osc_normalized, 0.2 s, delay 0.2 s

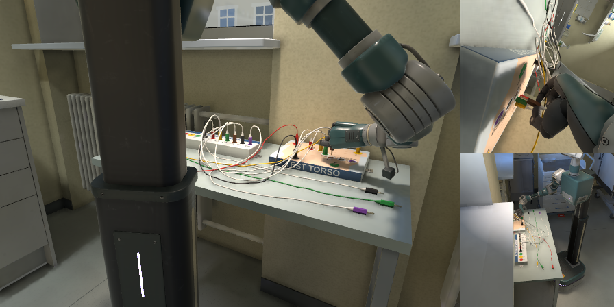R 411 -402 77, 94 11 -33, -12 99 0, 1, tips 17 36 106, 18 57 108, 6 46 62, -10 43 56, -22 42 51. Base. Camera -495 -178 338, 94 10 -32, 11 -99 1

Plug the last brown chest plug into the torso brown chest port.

[-0.001, -0.006, -0.033, 0.000, 0.000, 0.000, 1.00, 0.000, 0.000, 0.000, 0.000, 0.000, 0.000, 0.000, 0.000, 0.000, 0.000, 0.000, 0.000, 0.000, 0.000, 0.000, 0.000, 0.000, 0.000]
